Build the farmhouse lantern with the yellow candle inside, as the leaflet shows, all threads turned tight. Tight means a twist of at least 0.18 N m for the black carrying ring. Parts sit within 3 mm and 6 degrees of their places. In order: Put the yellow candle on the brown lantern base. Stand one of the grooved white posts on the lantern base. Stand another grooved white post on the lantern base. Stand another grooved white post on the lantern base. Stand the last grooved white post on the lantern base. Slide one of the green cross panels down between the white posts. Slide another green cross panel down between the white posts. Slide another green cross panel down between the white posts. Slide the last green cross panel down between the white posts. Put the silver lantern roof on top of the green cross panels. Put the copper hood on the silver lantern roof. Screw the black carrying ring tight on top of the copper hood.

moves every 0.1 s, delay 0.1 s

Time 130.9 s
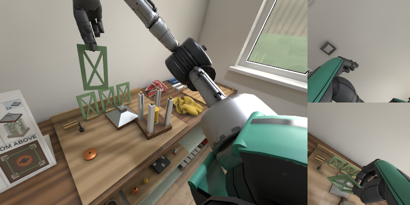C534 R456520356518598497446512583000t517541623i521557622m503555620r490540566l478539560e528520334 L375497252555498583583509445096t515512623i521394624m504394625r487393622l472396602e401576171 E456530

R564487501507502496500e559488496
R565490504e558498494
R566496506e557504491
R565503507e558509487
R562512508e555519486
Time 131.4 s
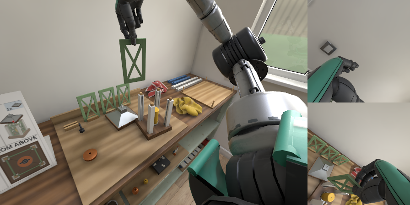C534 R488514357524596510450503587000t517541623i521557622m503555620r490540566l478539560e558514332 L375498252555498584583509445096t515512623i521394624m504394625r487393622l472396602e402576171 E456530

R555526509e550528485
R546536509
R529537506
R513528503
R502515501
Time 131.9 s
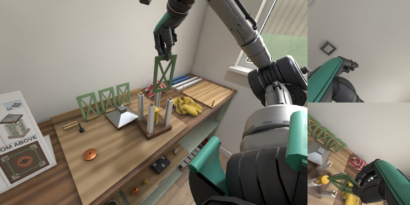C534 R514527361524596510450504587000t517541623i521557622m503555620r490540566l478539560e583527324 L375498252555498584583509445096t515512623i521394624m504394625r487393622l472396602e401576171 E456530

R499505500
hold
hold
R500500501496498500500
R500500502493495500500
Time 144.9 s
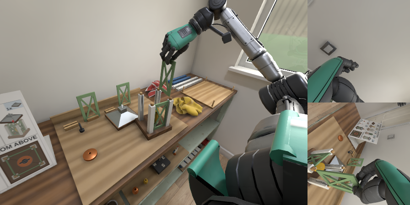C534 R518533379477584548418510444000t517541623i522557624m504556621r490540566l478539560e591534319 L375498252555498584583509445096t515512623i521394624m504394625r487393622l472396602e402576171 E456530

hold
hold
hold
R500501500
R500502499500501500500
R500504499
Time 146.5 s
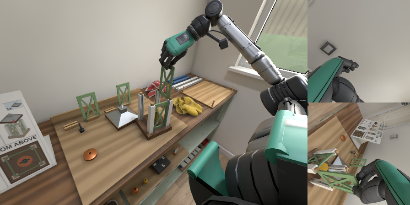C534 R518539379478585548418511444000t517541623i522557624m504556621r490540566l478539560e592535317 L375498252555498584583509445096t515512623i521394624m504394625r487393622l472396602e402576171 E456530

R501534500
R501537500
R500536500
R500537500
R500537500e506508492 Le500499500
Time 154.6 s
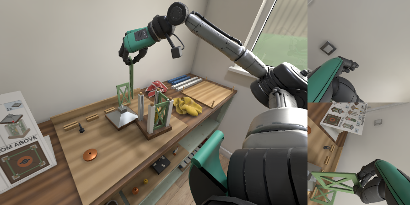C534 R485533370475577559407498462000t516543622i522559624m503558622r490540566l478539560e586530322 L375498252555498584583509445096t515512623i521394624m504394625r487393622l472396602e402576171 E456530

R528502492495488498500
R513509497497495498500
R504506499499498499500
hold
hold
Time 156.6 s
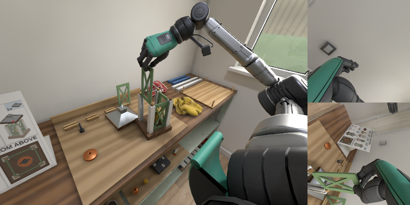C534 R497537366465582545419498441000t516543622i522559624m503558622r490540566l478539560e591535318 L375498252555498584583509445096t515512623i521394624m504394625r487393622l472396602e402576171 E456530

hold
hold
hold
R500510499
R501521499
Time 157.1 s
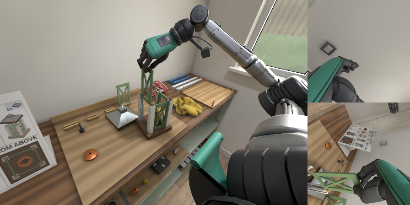C534 R497538366465582545419498441000t516543622i522559624m503558622r490540566l478539560e591536318 L375498252555498584583509445096t515512623i521394624m504394625r487393622l472396602e402576171 E456530

R501531500
R501534500e506512492
R500537500e506514492
R500537500
R500536500
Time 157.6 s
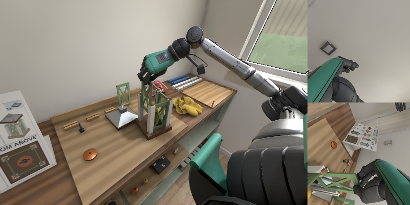C534 R498553366465582545419498441000t516543622i522559624m503558622r490540566l478539560e595541315 L375498252555498584583509445096t515512623i521394624m504394625r487393622l472396602e402576171 E456530

R501537500
R501536500
R501535500
R500526500
R500516500
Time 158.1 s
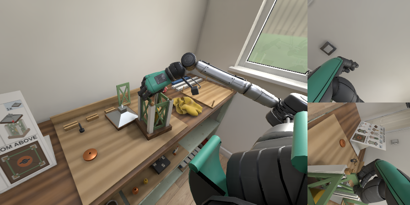C534 R498572366465582545419498441000t516543622i522559624m503558622r490540566l478539560e597544311 L375498252555498584583509445096t515512623i521394624m504394625r487393622l472396602e402576171 E456530

R500507500
hold
hold
Rt500504499i500496499m500497499
R500498500t501500500i500499500m500499500
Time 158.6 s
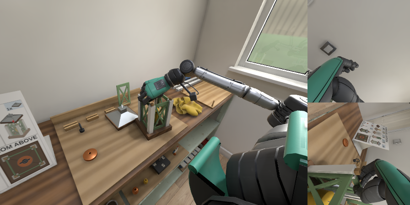C534 R498576366465582545419498441000t516543622i522559624m503558622r490540566l478539560e598545311 L375498252555498584583509445096t515512623i521394624m504394625r487393622l472396602e402576171 E456530

R500487500499500499500t500499500i500501500m500501500
R498474501499502497500t500499500i500502500m500502500
R492467509496509492500t499499499i500503500m500503500
R485468517493516487500t500498499i500503500m500503500
R478474525493521485500t500497500i500503500m500504500
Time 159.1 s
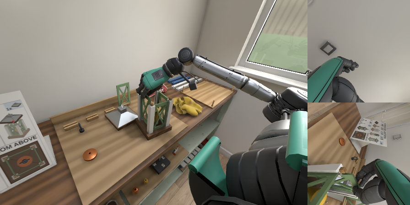C534 R496566368475586544415502448006t516541623i522562624m503561623r490540566l478539560e595542314 L375498252555498584583509445096t515512623i521394624m504394625r487393622l472396602e401576171 E456530

R473482530496524486500t499490501i500503500m501504501
R470488532499526488500t499490502i501502501m502503502e457463525
R470492533502526490500t499491501e456466521
R470493535505527492500i501501501m502501501e455468516
R469498534506527494500t500497501m501501501
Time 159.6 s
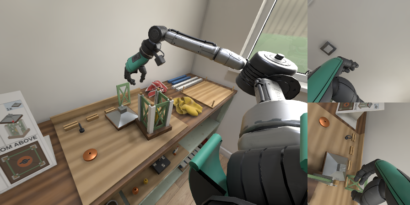C534 R484559384513590542403520487021t515530624i523565625m505566624r490540566l478539560e575524328 L375498252555498584583509446096t515512623i521394624m504394625r487393622l472396602e402576171 E456530

R470499534508527497500
R471502532509526499500
R472503531510526501500
R473505530510526502500i500501500
R474508530510526504500e454495500
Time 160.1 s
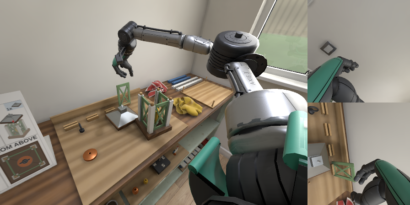C534 R470559400537583541409522535023t515527625i523566625m506567625r490540566l478539560e551515334 L375498252555498584583509446096t515512623i521394624m504394625r487393622l472396602e402576171 E456530

R476511529511526506500
R478516528510524507500
R481523526509521506500
R487526520506513504500
R494524512
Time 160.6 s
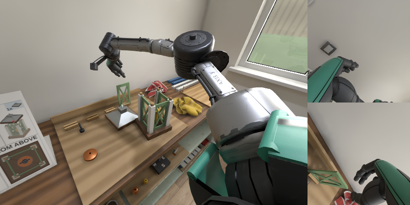C534 R459567414545582536431506572024t515527625i523567625m506567625r490540566l478539560e527517333 L375498252555498584583509446096t515512623i521394624m504394625r487393622l472396602e402576171 E456530

R500515506
hold
hold
hold
R502509501
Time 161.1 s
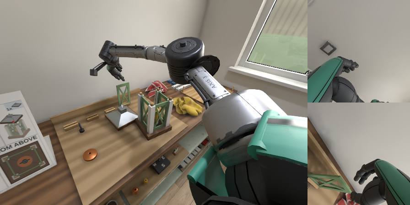C534 R458572416545581537432505573024t515527625i523567625m506567625r490540566l478539560e522521333 L375498252555498584583509445096t515512623i521394624m504394625r487393622l472396602e402576171 E456530

R503518503
R504523503500499500500
R503522503
R502517501
R501511500
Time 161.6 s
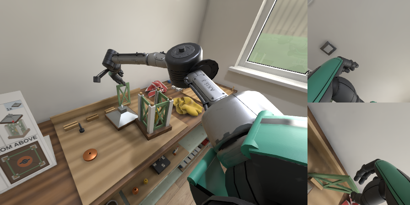C534 R459581417545581537431505572024t515527625i523567625m506567625r490540566l478539560e523524334 L375498252555498584583509445096t515512623i521394624m504394625r487393622l472396602e402576171 E456530

R500505500
hold
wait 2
Rt501510499i499497500m498496500
Rt501512498i498493498m498493497
Rt501512498m499493497
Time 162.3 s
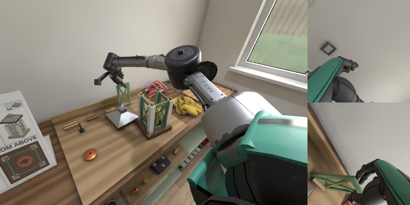C534 R459583417545581537431505572022t515529625i523566625m505566625r490540566l478539560e523525335 L375498252555498584583509445096t515512623i521394624m504394625r487393622l472396602e402576171 E456530

Rt502512497i499493498m500493497
Rt502511497i500493497m500493496
Rt502511497i500493498m500493497
Rt501512496i500493497m500493496
Rt501514494i499493497
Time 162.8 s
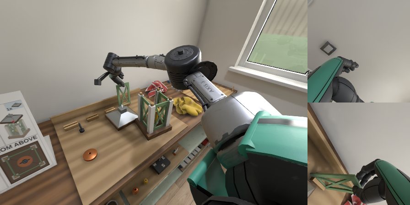C534 R459583417545581537431505572001t517541623i522558623m504558622r490540566l478539560e523525335 L375498252555498584583509445096t515512623i521394624m504394625r487393622l472396602e402576171 E456530

Rt501516493
Rt500517492
hold
Rt500517492
R501497500
R501484499500501501500
R503469498
R514455492499504502500
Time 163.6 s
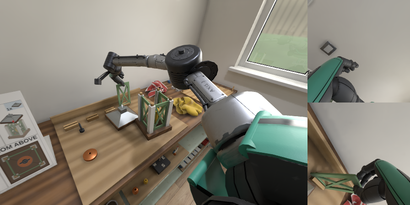C534 R459581417545581537431505572000t516543622i522558623m504558622r490540566l478539560e524525335 L375498252555498584583509445096t515512623i521394624m504394625r487393622l472396602e402576171 E456530

R526449484498507503500
R535447478498508503500
R539450474499507502500
R540453472499507501500e544481493
R540455470498506500500e540482491
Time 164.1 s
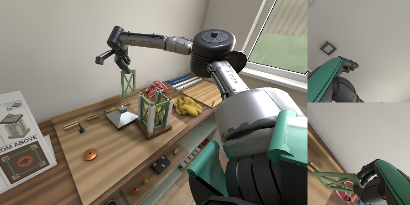C534 R472557409544584532438503578000t516543622i522559623m504558622r490540566l478539560e541514334 L375498252555498584583509445096t515512623i521394624m504394625r487393622l472396602e402576171 E456530

R540456467498506499500
R540457465498505498500
R539461462499505496500
R537466461499505495500
R528481468499504495500
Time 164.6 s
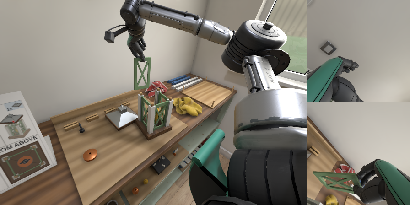C534 R492536392548584526445505584000t516543622i522559623m504558622r490540566l478539560e560509329 L375498252555498584583509445096t515512623i521394624m504394625r487393622l472396602e402577171 E456530

R518495478499502496500
R508502489
hold
hold
hold
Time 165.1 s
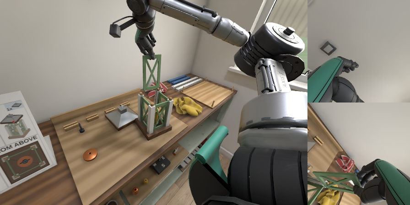C534 R501531382552582525448507585000t516543622i522559623m504558622r490540566l478539560e567510327 L375498252555498584583509445096t515512623i521394624m504394625r487393622l472396602e402576171 E456530

R501503499501497502500
R501507499503494504500
R501510499503494504500e515510497
R501511500502496502500e510505497
R500508500e505504499
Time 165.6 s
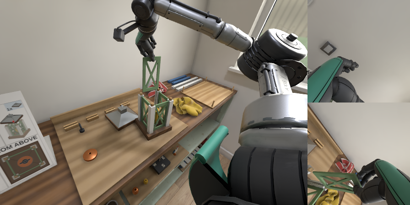C534 R501533382548583530443503582000t516543622i522559623m504558622r490540566l478539560e571513327 L375498252555498584583509445096t515512623i521394624m504394625r487393622l472396602e402576171 E456530

hold
hold
hold
R501500500
R501502500
R501503500500499501500
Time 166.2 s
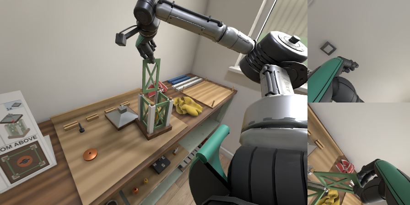C534 R501535382547583531442502581000t516543622i522559623m504558622r490540566l478539560e572514327 L375498252555498584583509445096t515512623i521394624m504394625r487393622l472396602e402576171 E456530

R500504500
R500504500
R501505500
R501504500
hold
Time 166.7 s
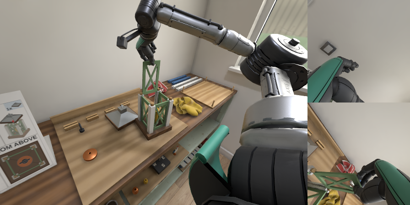C534 R501538382546583531441502581000t516543622i522559623m504558622r490540566l478539560e573515327 L375498252555498584583509445096t515512623i521394624m504394625r487393622l472396602e402576171 E456530

hold
R500500499
hold
R500502500
R500510500
R500520500
R500529500
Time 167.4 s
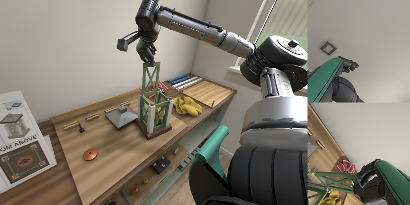C534 R501540382546583531441502581000t516543622i522559623m504558622r490540566l478539560e574516327 L375498252555498584583509445096t515512623i521394624m504394625r487393622l472396602e402576171 E456530

R500534500
R500537500
R500537500
R500537500
R499537499
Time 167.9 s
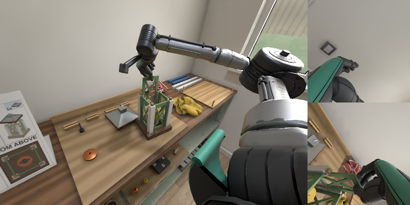C534 R501557382546583531441502581000t516543622i522559623m504558622r490540566l478539560e576522328 L375498252555498584583509445096t515512623i521394624m504394625r487393622l472396602e402576171 E456530

R500537500
R500536500
R500526500501500500500
R500516500
R500507499
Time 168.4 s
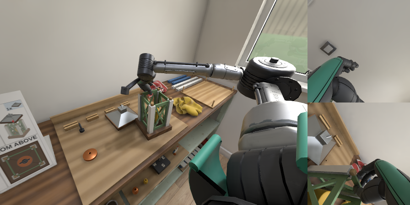C534 R501575382546583532441502581000t516543622i522559623m504558622r490540566l478539560e576527328 L375498252555498584583509445096t515512623i521394624m504394625r487393622l472396602e402576171 E456530

R500502499
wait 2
Rt500512495i500494498m500495498
Rt500504498i500498499m500498499
Rt500499500i500501500m500501500
Rt500499500i500501500
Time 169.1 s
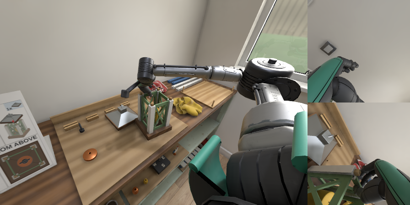C534 R501576382546583532441501581001t516543622i522559623m503558622r490540566l478539560e576527328 L375498252555498584583509445096t515512623i521394624m504394625r487393622l472396602e402576171 E456530

Rt500499500i500502500m500502500
Rt500498500i500502500m500503500
Rt500492500i500507501m500507501
Rt500481501i501515502m501514502
Rt499476502i501521502m502520503
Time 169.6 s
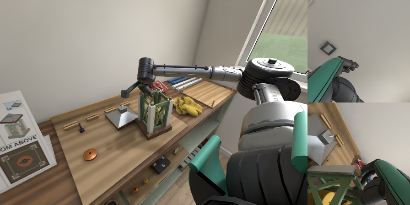C534 R501577382546583532441501581012t516537623i522565623m503564622r490540566l478539560e576527328 L375498252555498584583509445096t515512623i521394624m504394625r487393622l472396602e402576171 E456530

Rt499479501i501517501m502517502
Ri501509501m502509502
Rt500494500i501501500m501501500
Ri501498500m501499500
hold
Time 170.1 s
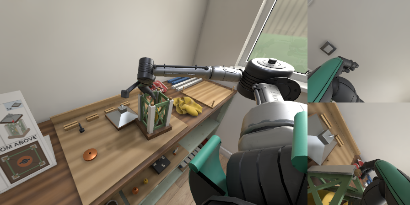C534 R501577382546583532441501581054t515513624i523583625m506582625r490540566l478539560e576527328 L375498252555498584583509445096t515512623i521394624m504394625r487393622l472396602e402576171 E456530

R500497500
R500485500
R499473500499502502500
R496471501498508509500
R492477502497515517500
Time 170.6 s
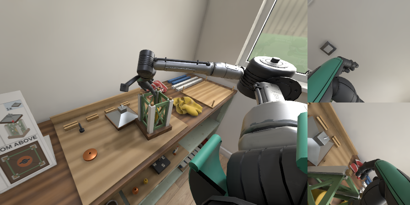C534 R500570382545584530443501582054t515512624i524582625m506581625r490540566l478539560e576527328 L375498252555498584583509445096t515512623i521394624m504394625r487393622l472396602e402576171 E456530

R489483503497519521500
R487486503497520522500
R486487502497521521500
R485487501497521520500
R483488501497522519500
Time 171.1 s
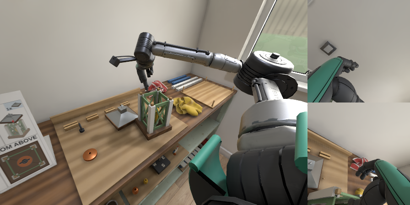C534 R493562382519597514476491597054t515512624i524582625m506581625r490540566l478539560e573524329 L375498252555498584583509445096t515512623i521394624m504394625r487393622l472396602e402576171 E456530

R481489501497522519500
R481491501498523518500
R480493501499524517500
R479496500499525516500
R477500499500525515500
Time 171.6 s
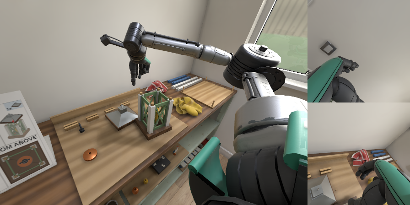C534 R482557383491599508519493598054t515512624i524582625m506581625r490540566l478539560e565521332 L375498252555498584583509445096t515512623i521394624m504394625r487393622l472396602e402576171 E456530

R476507500501526514500e472494506
R474517500503526513500e470497506
R475534501504525512500e470502506
R477549501505522510500
R483559503504517507500
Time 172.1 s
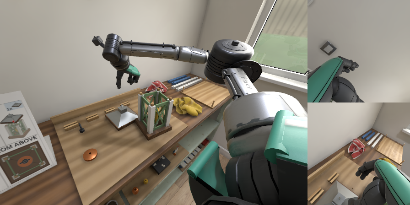C534 R469567383475595520560499580054t515512624i524582625m506581625r490540566l478539560e551519335 L375498252555498584583509446096t515512623i521394624m504394625r487393622l472396602e402577171 E456530

R488561503503511505500
R493549503502506503500e486516503
R497533502
R499515501
hold
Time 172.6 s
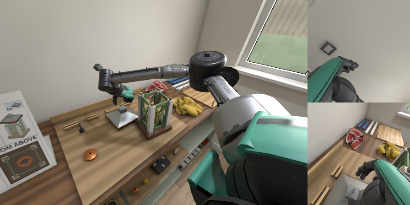C534 R464591385473592527571500570054t515512624i524582625m506581625r490540566l478539560e541527337 L375498252555498584583509445096t515512623i521394624m504394625r487393622l472396602e402576171 E456530

hold
hold
R499508500
R498517501
R497523501
R498522501500500499500
